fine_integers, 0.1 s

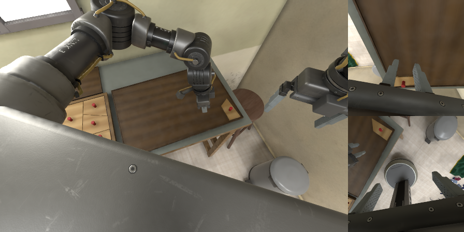R 370 -210 327, 0 0 -100, -8 -100 0, 110. L 488 -3 76, 6 -23 -97, 96 28 0, 33. Base. Camera 111 18 668, 44 14 -89, 30 -96 0
36981,-21033,32655,-31346,1249,-13,11000,48822,-348,7632,17659,23586,-2166,3262,0,0,0

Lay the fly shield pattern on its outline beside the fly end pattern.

36976,-20989,32661,-31342,1247,-9,11000,51152,-5511,7617,17264,23892,-1938,3262,-21,5,-1
